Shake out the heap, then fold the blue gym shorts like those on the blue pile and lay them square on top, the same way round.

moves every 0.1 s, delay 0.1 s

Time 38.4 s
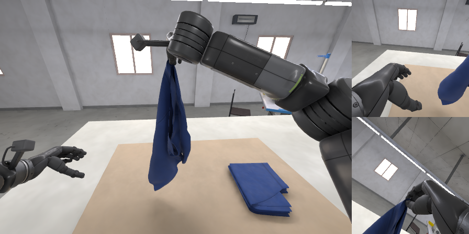C525 R496504375493564576494423564000t518547623i523561626m506543624r488547622l472549609e573522304 L421585336557570543549514414082t515502625i521405625m504404625r488404622l472403606e373600236 E496525

R496498501501505500500 L538510499508492486500
R497498502501505501500 L538510500507493486500
R496498502500505501500 L538510501507493485500
R496498503500505500500 L537510501507492486500
R496498502500505500500 L538510500507492486500
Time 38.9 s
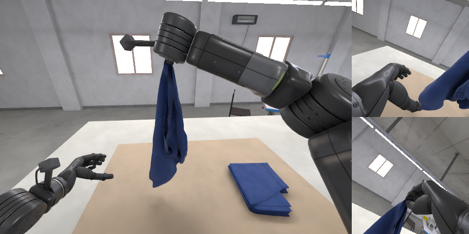C525 R494504377500564577500423564000t518547623i523561626m506543624r488547622l472549609e566520304 L441590337565546560564510423083t515502625i521404625m504404625r488404622l472403606e392622239 E496525

R496498502500505500500 L538510500507493486500
R497498502500505500500e487493497 L538510500508493486500
R496498502501505500500e487490496 L538510501508492486500
R497498502501505500500e488491496 L536510501507493487500
R498498500 L523506500504495492500
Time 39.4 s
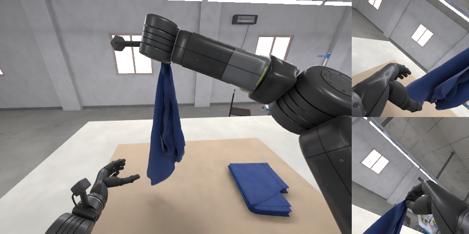C525 R491504379507564577506423564000t518547623i523561626m506543624r488547622l472549609e558517303 L460595338565520573575501433083t515502625i521404625m504404625r488404622l472403606e424639233 E496525

L508502499
hold
hold
hold
L501498499
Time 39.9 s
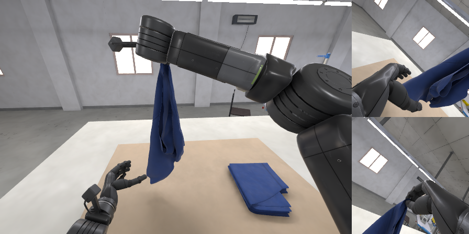C525 R491504379508564576506423564000t518547623i523561626m506543624r488547622l472549609e558517303 L462596338564518575576500435083t515502625i521404625m504404625r488404622l472403606e428640232 E496525

L501497498
R501498498
hold
L501499498
hold
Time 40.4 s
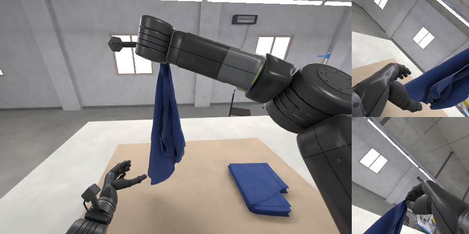C525 R491504379508564576506423564000t518547623i523561626m506543624r488547622l472549609e558517303 L462595338564518575576500435083t515502625i521404625m504404625r488404622l472403606e428640232 E496525

hold
hold
hold
hold
hold
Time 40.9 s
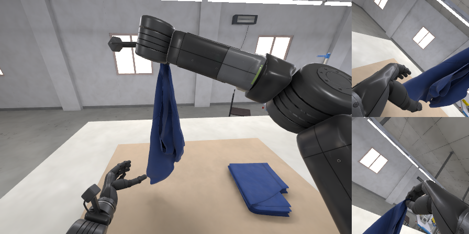C525 R491504379508564576506423564000t518547623i523561626m506543624r488547622l472549609e558517303 L462595338564518575576500435083t515502625i521404625m504404625r488404622l472403606e428640232 E496525

hold
hold
hold
hold
hold
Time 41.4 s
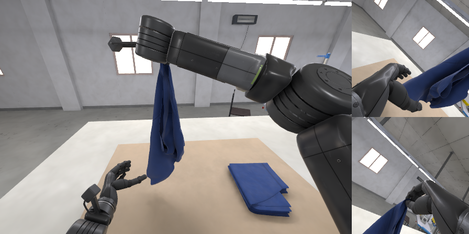C525 R491504379508564576506423564000t518547623i523561626m506543624r488547622l472549609e558517303 L462595338564518575576500435083t515502625i521404625m504404625r488404622l472403606e428640232 E496525

hold
hold
hold
hold
hold
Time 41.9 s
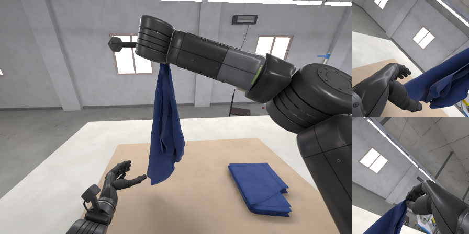C525 R491504379508564576506423564000t518547623i523561626m506543624r488547622l472549609e558517303 L462595338564518575576500435083t515502625i521404625m504404625r488404622l472403606e428640232 E496525

hold
hold
hold
hold
hold
L512494503500494500500t500498500i500504500m500503500r500503500l501502501e516502512
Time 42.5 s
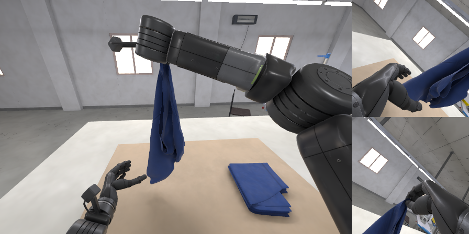C525 R491504379508564576506423564000t518547623i523561626m506543624r488547622l472549609e558517303 L462595338564518575576500435083t515502625i521404625m504404625r488404622l472403606e428640232 E496525

L523490508500487500500t500496500i500505500m500505500r500505500l501504502e532503524
L530486510500484500500t500496500e538500531
L530486509500484500500t500496500i500503500m500501500e534496533
L530486509500484500500t500489501i500507501m500503500e529493536
L528487509501484500500t500499500i500501500m500501500e526489539
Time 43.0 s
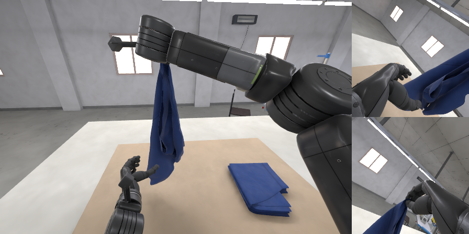C525 R491504379508564576506423564000t518547623i523561626m506543624r488547622l472549609e557517303 L474590344542518589590499457070t515495625i521411625m504409625r488409622l473407608e445639247 E496525

L527486509501484501500i500498500e524485541
L526487510500485501500t500505499e522482540
L519492513500489500500e512482535
L509498515500493500500e500485528
L503501516500495500500e494487524
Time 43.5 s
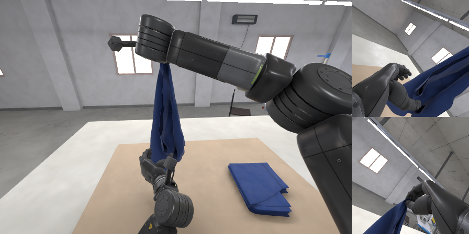C525 R491504379508564576507423564000t518547623i523561626m506543624r488547622l472549609e557516303 L485585351520518596598500479072t515497624i521410625m504410625r488409622l473407608e453631266 E496525

L502501517500496500500e494487523
L503501517500496500500e495486522
L503501516500496500500e496486521
L502500509e498490513
hold
